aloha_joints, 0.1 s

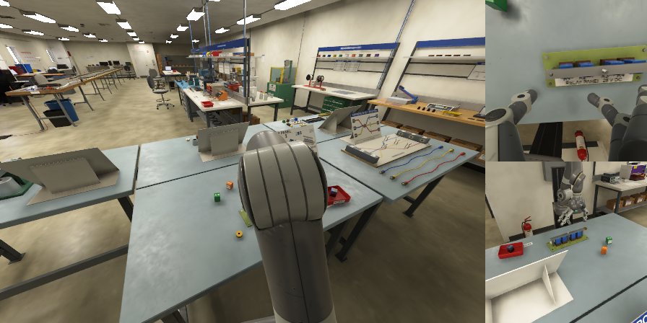R joints -40 18 -49 106 -6 74 46, 550 -11 132, 1 -1 -100, 16 -99 1, 94, tips 0 -66 176, 30 125 157, 0 51 178, -30 124 157. Torso joints 676. Base. Camera 28 143 696, 83 -13 -54, -15 -99 0
[-0.700, 0.307, -0.847, 1.846, -0.106, 1.288, 0.808, 0.62, 0.000, -0.066, 0.176, 0.030, 0.125, 0.157, 0.000, 0.051, 0.178, -0.030, 0.124, 0.157, 0.676, 0.000, 0.000, 0.000]

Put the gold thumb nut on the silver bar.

[-0.661, 0.273, -0.767, 1.859, -0.149, 1.286, 0.513, 0.49, 0.000, -0.056, 0.176, 0.030, 0.125, 0.157, 0.000, 0.039, 0.178, -0.030, 0.125, 0.157, 0.676, 0.000, 0.000, 0.000]
